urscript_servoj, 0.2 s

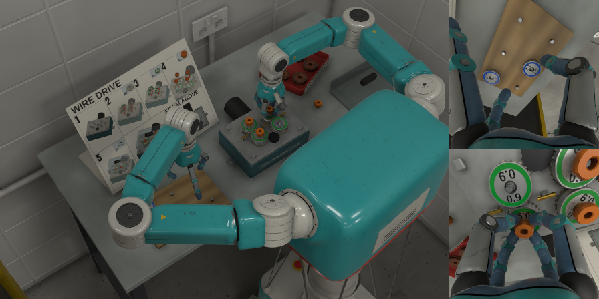R joints 84 36 -67 104 -91 94 -118, 409 -71 117, 0 0 -100, 93 38 0, 22, tips 0 -18 124, 18 0 123, 0 18 124, -18 0 124. L joints 73 74 -58 125 -83 93 -42, 378 273 149, 1 0 -100, -33 -94 0, 60, tips 0 36 123, 90 0 114, 0 -37 123, -96 0 109. Torso joints 407. Base. Camera -376 769 1453, 46 -38 -80, -66 -75 -1
servoj([1.4641, 0.6253, -1.1779, 1.8194, -1.5888, 1.6400, -2.0523]) # right
rq_move(210) # right
set_thumb([0.000, -0.018, 0.124]) # right
set_index([0.018, 0.000, 0.123]) # right
set_middle([0.000, 0.018, 0.124]) # right
set_ring([-0.018, 0.000, 0.124]) # right
servoj([1.2779, 1.2905, -1.0186, 2.1783, -1.4514, 1.6156, -0.7338]) # left
rq_move(135) # left
set_thumb([0.000, 0.036, 0.123]) # left
set_index([0.090, 0.000, 0.114]) # left
set_middle([0.000, -0.037, 0.123]) # left
set_ring([-0.096, 0.000, 0.109]) # left
set_torso([0.407])
set_base([0.000, 0.000, 0.0000])

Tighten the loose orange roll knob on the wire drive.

servoj([1.4620, 0.6221, -1.1744, 1.8168, -1.5906, 1.6423, -1.5388]) # right
rq_move(245) # right
set_thumb([0.000, 0.005, 0.110]) # right
set_index([-0.010, 0.000, 0.105]) # right
set_middle([0.000, -0.013, 0.103]) # right
set_ring([0.012, 0.000, 0.103]) # right
set_thumb([0.000, 0.036, 0.122]) # left
set_index([0.095, 0.000, 0.110]) # left
set_middle([0.000, -0.036, 0.123]) # left
